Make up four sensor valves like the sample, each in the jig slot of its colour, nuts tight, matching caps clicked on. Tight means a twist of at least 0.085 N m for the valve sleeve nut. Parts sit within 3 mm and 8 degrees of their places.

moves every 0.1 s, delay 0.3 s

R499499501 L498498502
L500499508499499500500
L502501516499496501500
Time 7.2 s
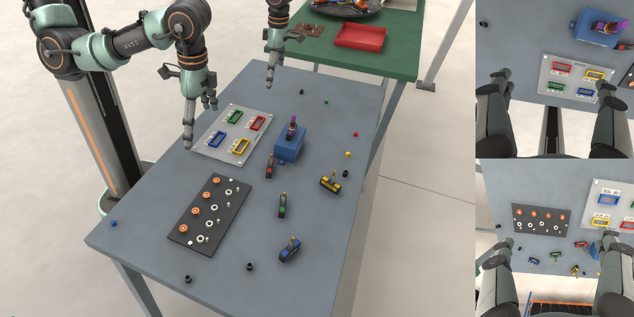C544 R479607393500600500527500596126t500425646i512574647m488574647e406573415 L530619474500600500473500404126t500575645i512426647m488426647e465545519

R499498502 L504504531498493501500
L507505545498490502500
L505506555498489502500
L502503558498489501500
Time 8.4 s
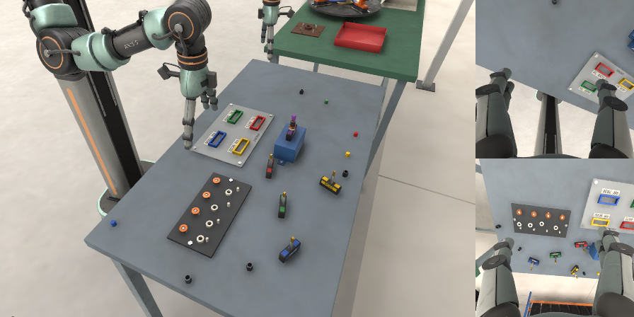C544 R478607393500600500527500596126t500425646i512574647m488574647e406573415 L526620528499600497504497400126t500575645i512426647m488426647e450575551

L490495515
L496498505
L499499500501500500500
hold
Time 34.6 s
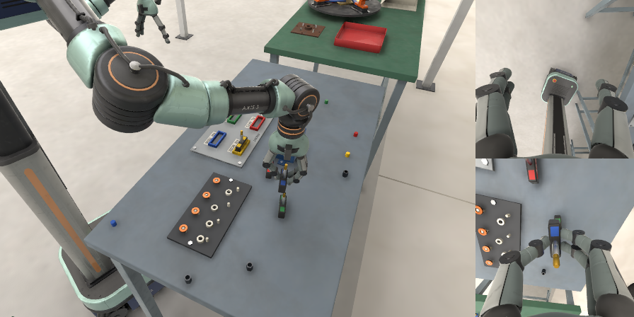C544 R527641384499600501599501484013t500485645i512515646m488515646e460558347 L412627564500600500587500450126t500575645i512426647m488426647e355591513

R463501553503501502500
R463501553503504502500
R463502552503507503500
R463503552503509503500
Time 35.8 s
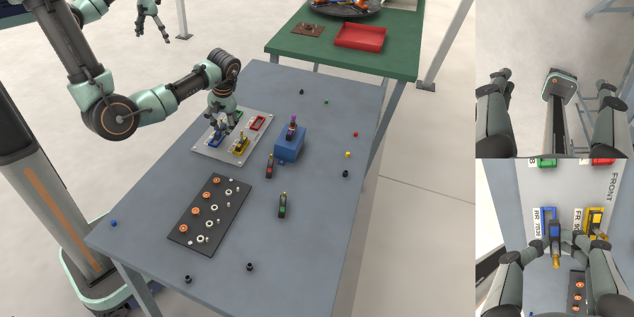C544 R485653445492599513591513461013t500485645i512515646m488515646e431595383 L412628565500600500587500450126t500575645i512426647m488426647e355591513

R499499499
hold
hold
hold
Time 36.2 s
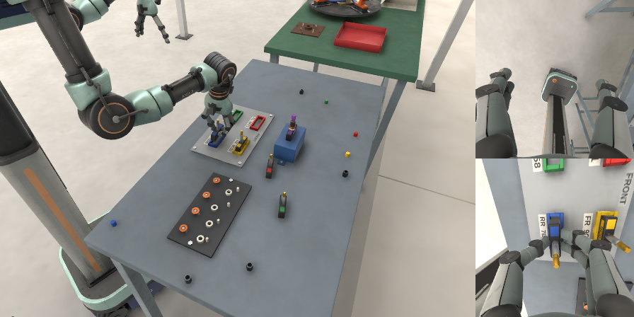C544 R484656447492599514590513459013t500485645i512515646m488515646e429595385 L412628564500600500587500450126t500575645i512426647m488426647e355591513

hold
hold
hold
R500500499
R501500499
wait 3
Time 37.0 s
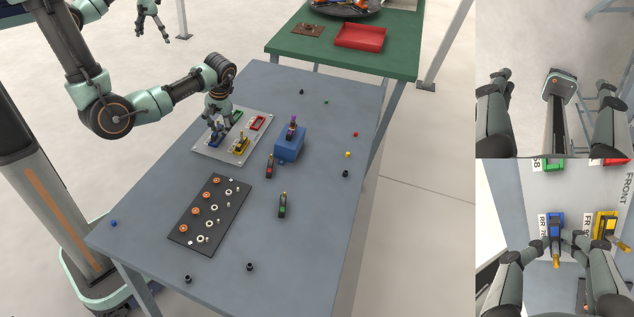C544 R484656447492599514590513459013t500485645i512515646m488515646e430595385 L412628564500600500587500450126t500575645i512426647m488426647e355591513

R498500500499500499500
R497501502497500499500
R496502503497500499500
R497503502
R499503500
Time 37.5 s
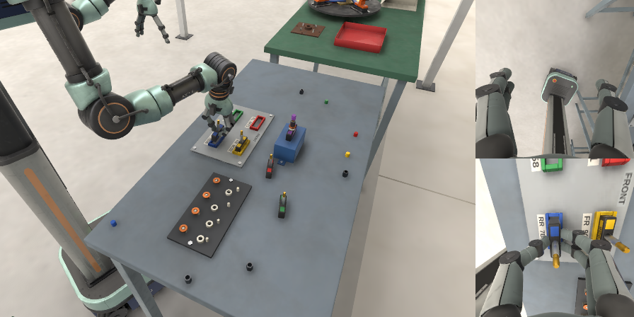C544 R484656447493599512590512459013t500485645i512515646m488515646e429596386 L412628564500600500587500450126t500575645i512426647m488426647e355591513

R499502499
R500501498
R500500497
R500500497500500499500
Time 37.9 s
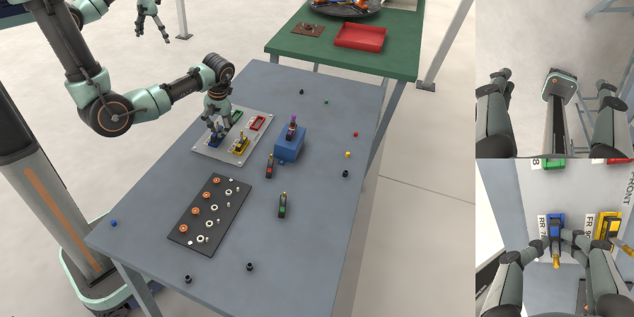C544 R483658447493599511590511459013t500485645i512515646m488515646e428596388 L412628564500600500587500450126t500575645i512426647m488426647e355591513

R499502499499500497500
R497503500497500496500
R497504501494500496500
R498504502493500497500
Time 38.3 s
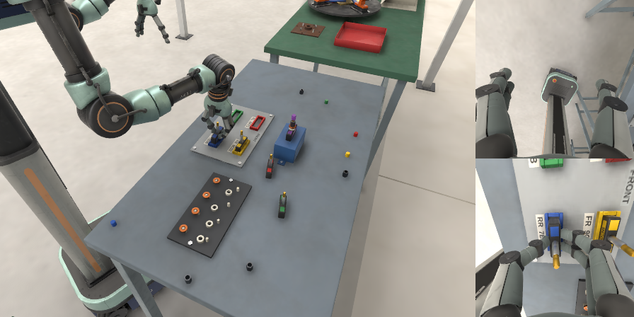C544 R484659447495599510591509459013t500485645i512515646m488515646e427596387 L412628564500600500587500450126t500575645i512426647m488426647e355591513

R498505502493500498500
R498504502494500498500
R498502501496500498500
hold
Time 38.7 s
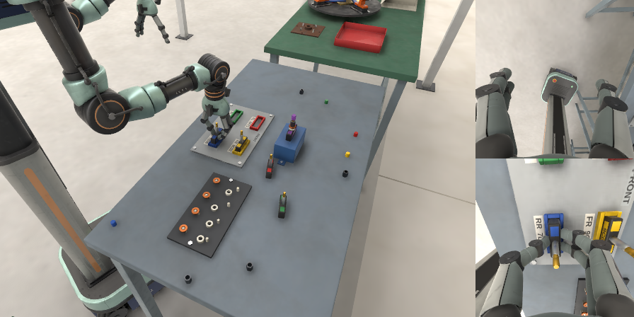C544 R483661448500600501591501458013t500485645i512515646m488515646e424597394 L412628564500600500587500450126t500575645i512426647m488426647e355591513

hold
Rt500510496m500490496
Rt500505499i500496499m500496499
Rt500499500i500501500m500501500
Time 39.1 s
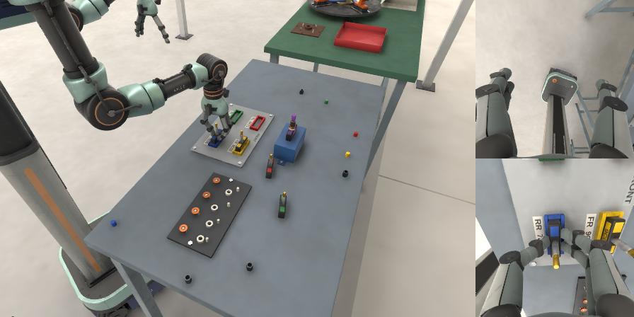C544 R483662448501600497591498458013t500485645i512515646m488515646e422598397 L412628564500600500587500450126t500575645i512426647m488426647e355591513

Rt500498500i500502500m500502500
Rt500497500i500503500m500503500
Rt500497500i500504500m500504500
Rt500497500
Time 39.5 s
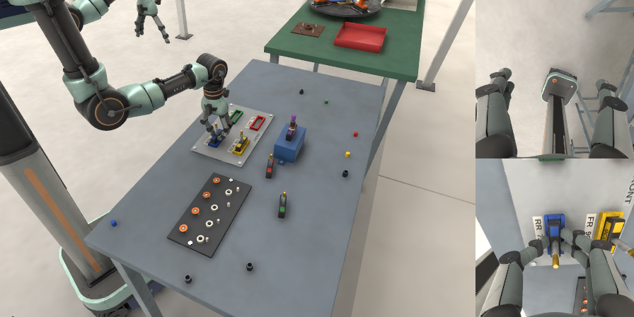C544 R483662448501600497591498458016t500484646i512516646m488516647e422598397 L412628564500600500587500450126t500575645i512426647m488426647e355591513

Rt500497500i500501500
Ri500501500
hold
Rt500499500
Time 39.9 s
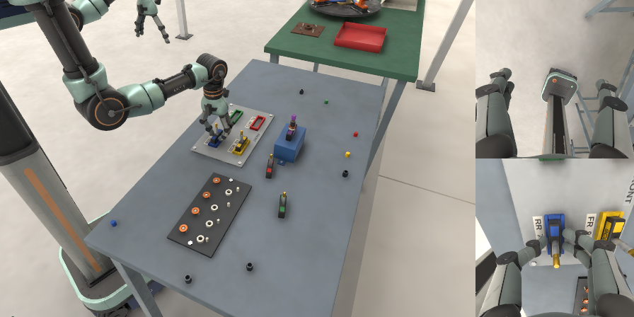C544 R483662448501600497591498458023t500480646i512520646m488520647e422598397 L412628564500600500587500450126t500575645i512426647m488426647e355591513

hold
R500498500t500498500i500501500m500502500
R500493500t500498500i500502500
R499485500m500502500
R499472499
R501459497
R509462491500498500500
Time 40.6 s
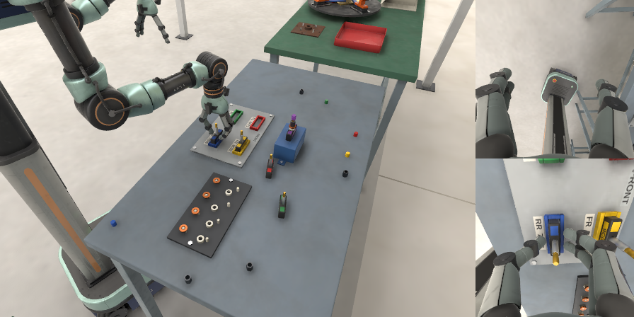C544 R483660448501600498591498458028t500477646i512522646m488522647e423598397 L412628564500600500587500450126t500575645i512426647m488426647e355591513

R519475483500495500500
R533488472500492501500
R545496462501489501500
R550500457501489501500
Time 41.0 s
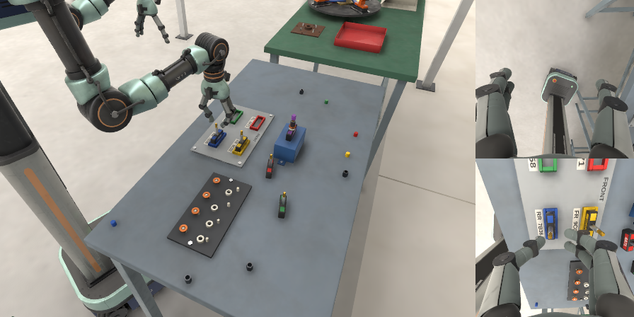C544 R485645446502600498592497460029t500476646i512523646m488523647e425597394 L412628564500600500587500450126t500575645i512426647m488426647e355591513

R553501454501491501500
R550501457501493500500
R545501461501495500500
R535500471
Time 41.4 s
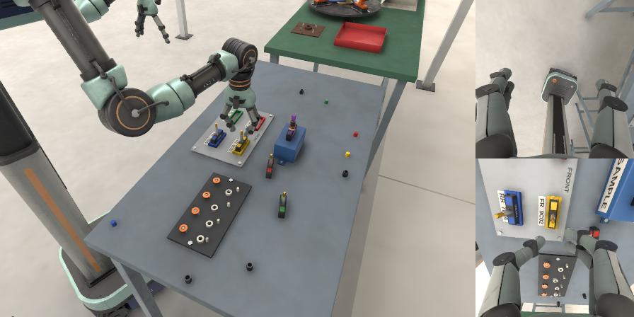C544 R508644427500600499597500476029t500476646i512523646m488523647e448586375 L412628564500600500587500450126t500575645i512426647m488426647e355591513

R523499480
R510499490
R503498496
hold
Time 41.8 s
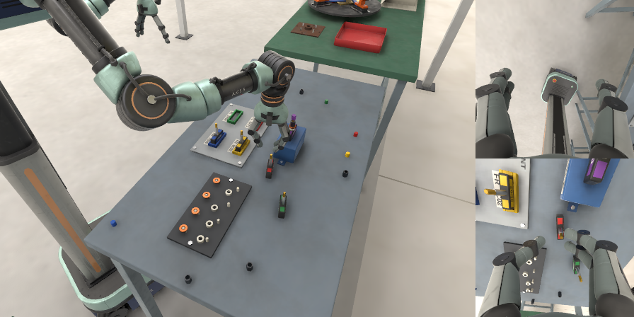C544 R524645414499600500598501480029t500476646i512523646m488523647e458579371 L412628564500600500587500450126t500575645i512426647m488426647e355591513

hold
R498499500
hold
hold
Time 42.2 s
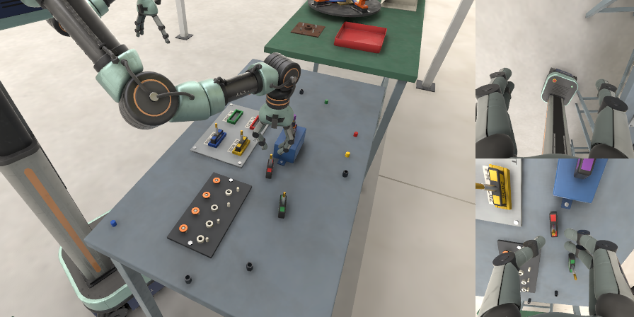C544 R526645413500600500598500480029t500476646i512523646m488523647e458578371 L412628564500600500587500450126t500575645i512426647m488426647e355591513

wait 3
R498499501
hold
hold
R499504500
R499512499
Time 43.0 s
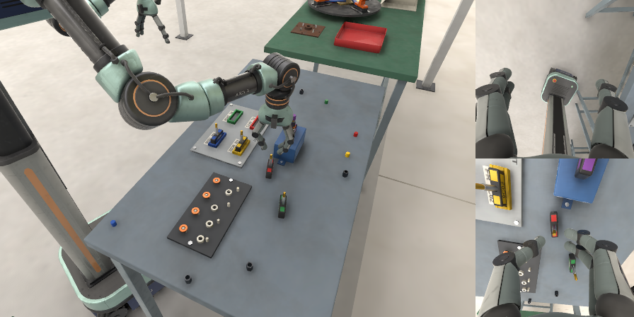C544 R525645413500600500598500480029t500476646i512523646m488523647e458579371 L412628564500600500587500450126t500575645i512426647m488426647e355591513

R498523499
R498531500
R498531500
R499524500t500505500i500497500m500495500
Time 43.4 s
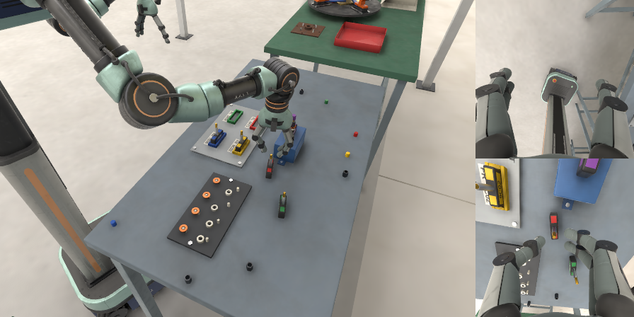C544 R525650413500600500598500480029t500476646i512523646m488523647e457580373 L412628564500600500587500450126t500575645i512426647m488426647e355591513

R499517500t500506500i500496500
R499511500t500506500m500495500
R499504500t500506500i500496501m500494500
Rt500506500i500496501m500495500
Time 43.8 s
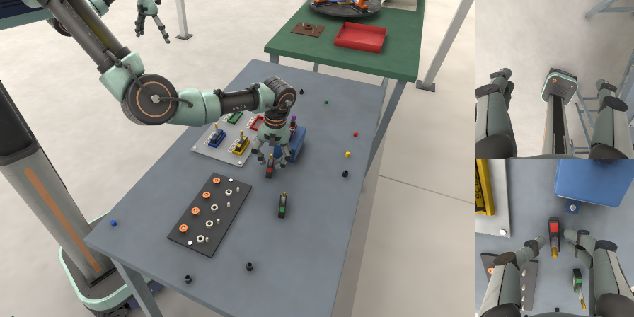C544 R525661413500600500598500480025t500479646i512521646m488521647e456583378 L412628564500600500587500450126t500575645i512426647m488426647e355591513

Rt500503500i500495500m500494500
Rt500500499i500494499m500500499
R498498500t500506497i500496498m500495498
R497491502t500512495i500494497m500492497
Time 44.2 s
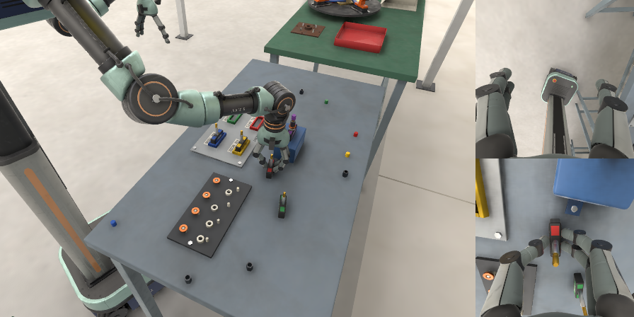C544 R525663413500600500598500480015t500484646i512517647m488516647e456583380 L412628564500600500587500450126t500575645i512426647m488426647e355591513

R495482506501499500500t500516493i500491496m500489496
R488478519502499501500t500515494
R480477535502500502500
R478478549503503503500t500513495m500488496
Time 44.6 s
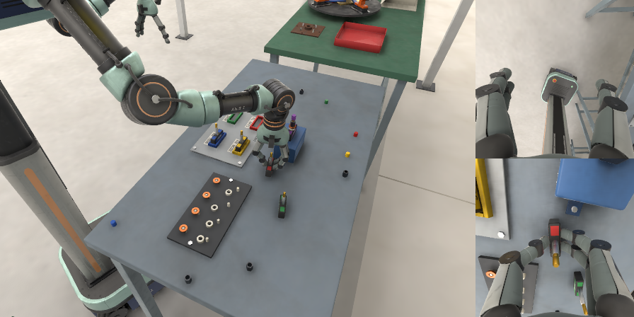C544 R525661414500600500598500480013t500485645i512516647m488515647e456583379 L412628564500600500587500450126t500575645i512426647m488426647e355591513

R480481559504506504500
R487490566504509504500
R496501566504510503500
R504507563504510503500
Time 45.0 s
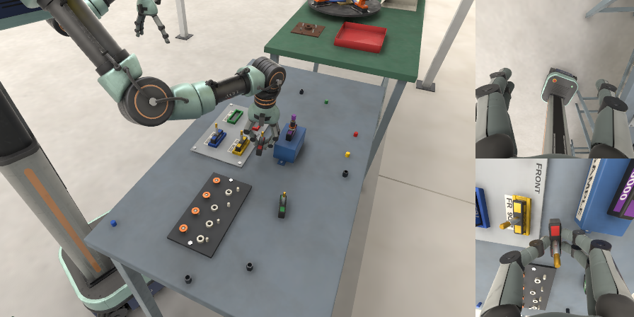C544 R516651434496600505597505477013t500486645i512516647m488515647e453587386 L412628564500600500587500450126t500575645i512426647m488426647e355591513

R509508556504510503500
R509507541503507502500
R506506523502504500500
R502503509
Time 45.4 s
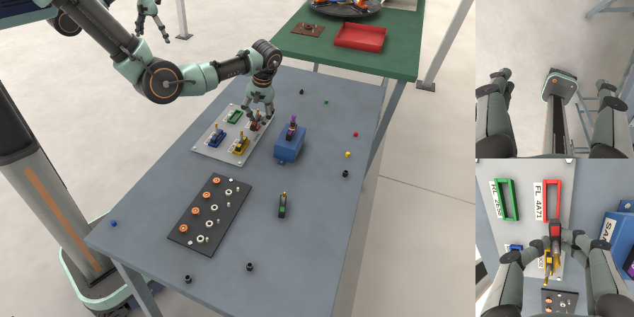C544 R516653459492599511593511464013t500486645i512516647m488515647e454587405 L412628565500600500587500450126t500575645i512426647m488426647e355591513

hold
R499498499
hold
hold
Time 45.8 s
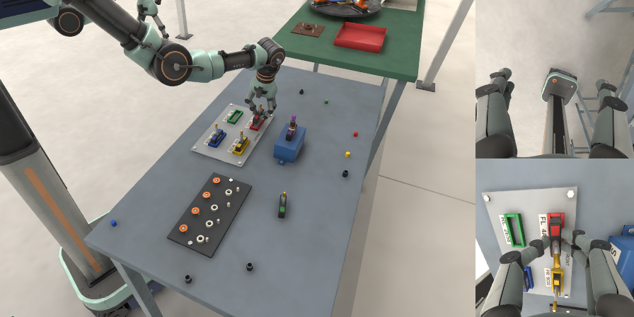C544 R519656469492599513591513460013t500486645i512516647m488515647e458582417 L412628564500600500587500450126t500575645i512426647m488426647e355591513

hold
hold
hold
hold
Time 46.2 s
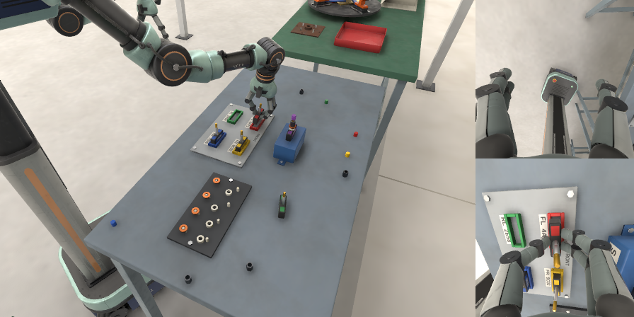C544 R519656469492599513591513460013t500486645i512516647m488515647e458582417 L412628564500600500587500450126t500575645i512426647m488426647e355591513

hold
R499499499500501500500
R500499499
hold
R500498499
hold
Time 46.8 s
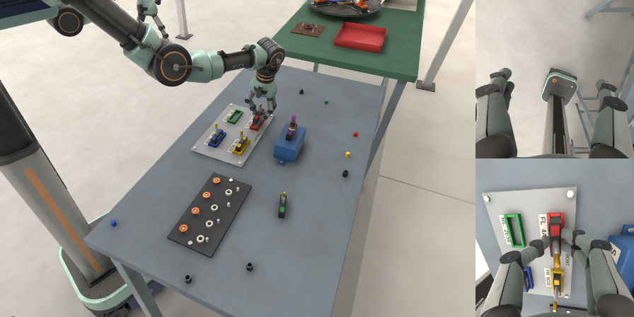C544 R519656469492599513590513459013t500486645i512516647m488515647e458582417 L412628564500600500587500450126t500575645i512426647m488426647e355591513

hold
hold
R497501501498498499500
R497502502496497498500
R497503501
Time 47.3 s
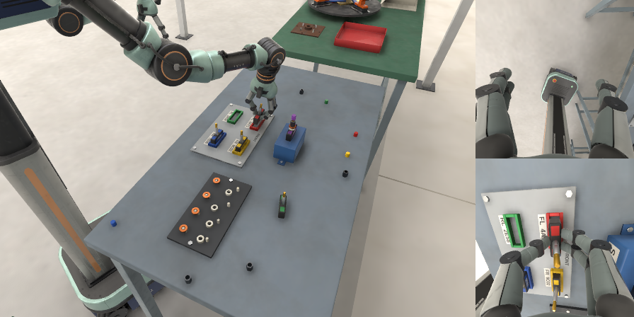C544 R519656469492599514590513459013t500486645i512516647m488515647e458582417 L412628564500600500587500450126t500575645i512426647m488426647e355591513

R498503500499499499500
R498503499
R499501499
R499500497
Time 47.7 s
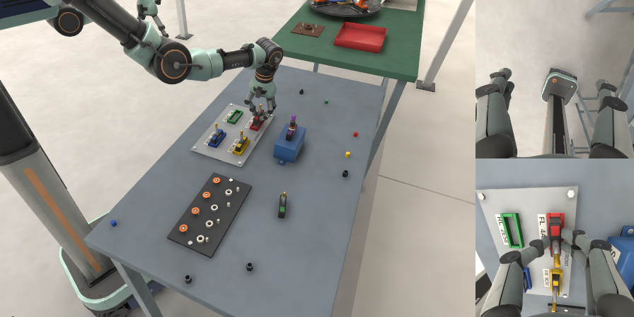C544 R518657469494599510592509461013t500486645i512516647m488515647e458582419 L412628564500600500587500450126t500575645i512426647m488426647e355591513

R500499497
R499501498499500498500
R498503499497500497500
R497504500495500496500
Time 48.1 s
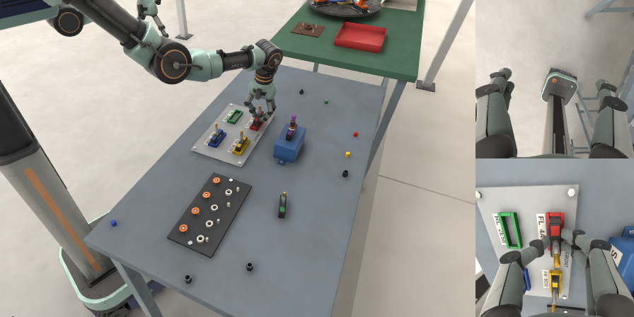C544 R518658469494599510592509461013t500486645i512516646m488515647e458582419 L412628564500600500587500450126t500575645i512426647m488426647e355591513

R497504501494500496500
R497504502493500497500
R498504502493500498500
R498503501495500498500
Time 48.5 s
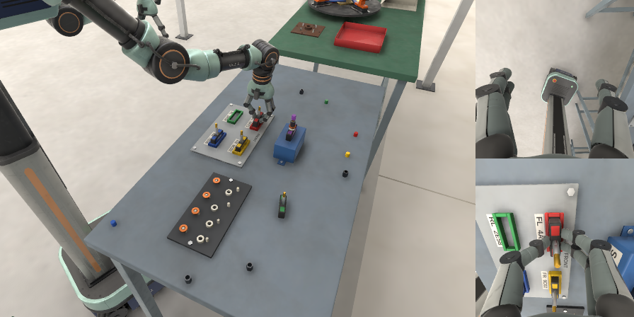C544 R518660469499600503592502461013t500486645i512516646m488515647e456582421 L412628565500600500587500450126t500575645i512426647m488426647e355591513

hold
R499499500
hold
hold
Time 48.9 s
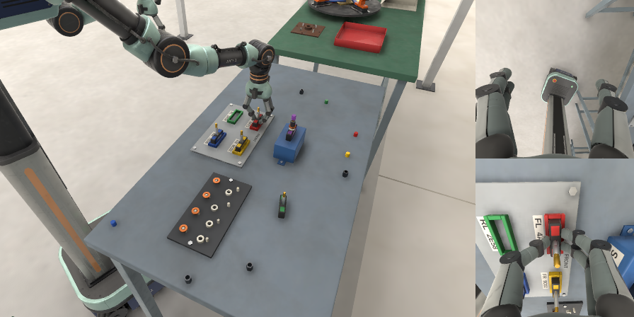C544 R518662470502600496592497461013t500486645i512516646m488515647e456581425 L412628565500600500587500450126t500575645i512426647m488426647e355591513

Rt500507497i500495498m500493497
Rt500501500i500499500m500499500
Rt500499500i500501500m500501500
Rt500497500i500503500m500503500
R499499499t500497500i500504500m500504500
Rt500494500i500505500m500505500
Ri500502500
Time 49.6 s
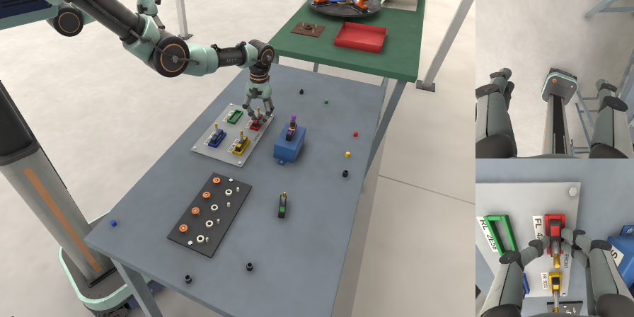C544 R518662470502600496592497461016t500484646i512517647m488517647e456580426 L412628564500600500587500450126t500575645i512426647m488426647e355591513

Rt500497500m500502500
hold
hold
R499498499m500499499
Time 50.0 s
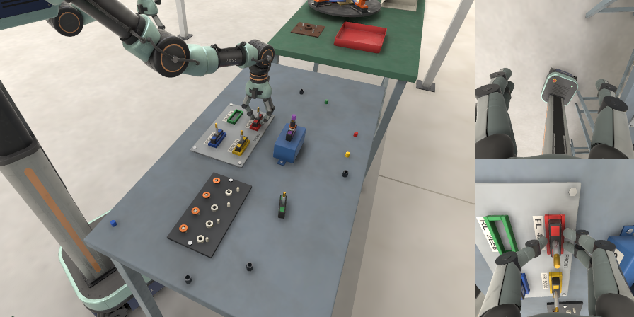C544 R518662470502600496592497461026t500478646i512521647m488522647e456580426 L412628564500600500587500450126t500575645i512426647m488426647e355591513

hold
R499495499t500498500i500502500m500502500
R499488499
R499477499m500502500
R499464498
R500461493
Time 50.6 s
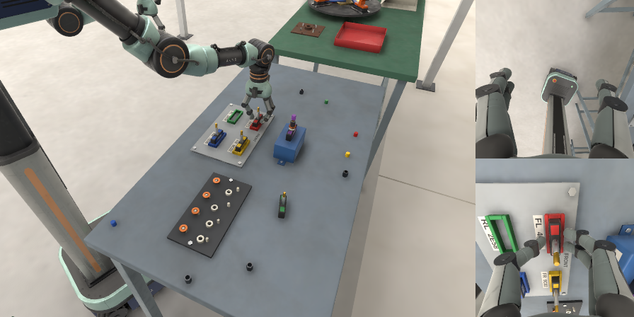C544 R518659470502600496592497461028t500477646i512522647m488522647e455581425 L412628564500600500587500450126t500575645i512426647m488426647e355591513

R501470482500499500500
R503483468500498501500
R506493451500497501500
R508499440501496501500
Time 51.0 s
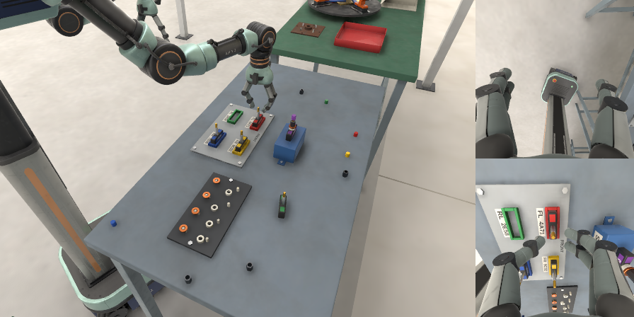C544 R518645467502600497592496461030t500476646i512523647m488523647e454584420 L412628564500600500587500450126t500575645i512426647m488426647e355591513

R508500435501495501500
R508500433501494501500
R508500434501493500500
R508500436501493500500
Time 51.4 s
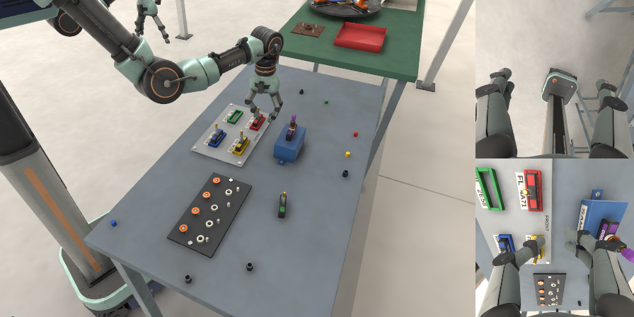C544 R522644443501600497594498467030t500476646i512523647m488523647e456586398 L412628564500600500587500450126t500575645i512426647m488426647e355591513

R508499434500493501500
R508499435500494501500
R508500434501495500500
R508500436501497500500
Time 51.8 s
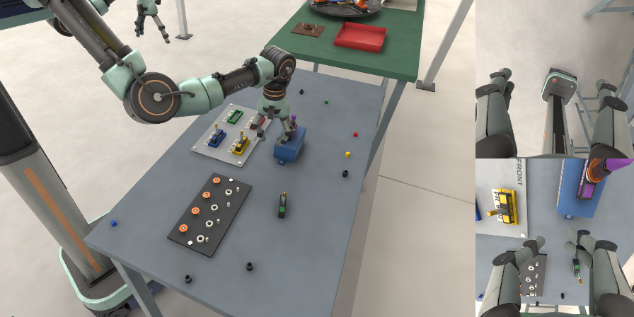C544 R525644418501600499597498476030t500476646i512523647m488523647e457582378 L412628564500600500587500450126t500575645i512426647m488426647e355591513

R507499442
R505498452
R503498467501500500500
R501499482
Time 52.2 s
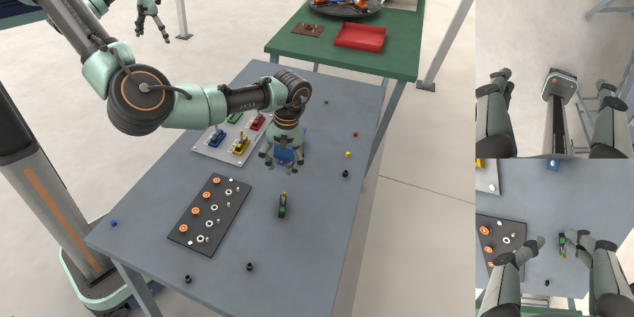C544 R530645390501600500598499482030t500476646i512523647m488523647e459569357 L412628564500600500587500450126t500575645i512426647m488426647e355591513

R500499492
hold
hold
hold
